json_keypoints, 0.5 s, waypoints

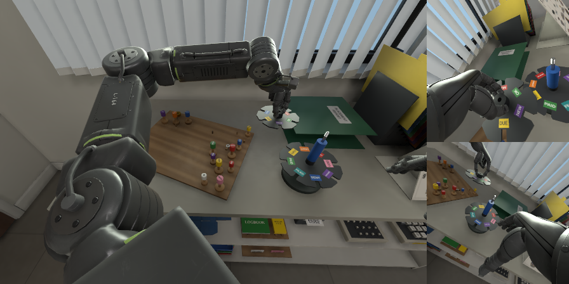R 508 -53 247, -13 12 -98, 71 70 -1, 81, tips 13 -10 103, 18 89 104, 3 90 105, -11 90 102, -24 88 86. L 560 273 233, 2 -17 -99, -99 -12 0, 20, tips 13 -21 104, 20 -53 105, 5 -54 105, -9 -35 47, -18 -35 43. Base. Head 49 45. Camera 107 63 553, 46 54 -71, 76 -65 0
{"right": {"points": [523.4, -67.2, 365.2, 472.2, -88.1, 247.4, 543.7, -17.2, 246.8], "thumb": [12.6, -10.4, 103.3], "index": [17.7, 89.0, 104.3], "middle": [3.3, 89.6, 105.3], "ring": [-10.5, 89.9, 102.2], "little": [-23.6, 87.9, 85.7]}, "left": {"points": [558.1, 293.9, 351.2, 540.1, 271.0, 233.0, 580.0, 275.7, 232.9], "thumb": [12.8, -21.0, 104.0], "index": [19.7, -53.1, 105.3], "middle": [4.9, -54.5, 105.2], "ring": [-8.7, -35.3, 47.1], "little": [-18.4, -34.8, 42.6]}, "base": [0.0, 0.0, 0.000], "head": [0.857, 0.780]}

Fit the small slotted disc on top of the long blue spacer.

{"right": {"points": [523.5, -68.0, 365.2, 472.4, -88.7, 247.4, 543.8, -17.9, 246.8], "thumb": [12.5, -10.3, 103.3]}, "left": {"points": [583.2, 160.2, 381.0, 580.7, 135.9, 262.8, 603.5, 146.5, 262.8], "thumb": [13.7, -36.7, 99.4], "index": [18.4, -45.8, 103.2], "middle": [4.6, -48.0, 102.8], "ring": [-8.4, -35.0, 47.4], "little": [-18.0, -34.9, 43.3]}, "head": [0.855, 0.780]}
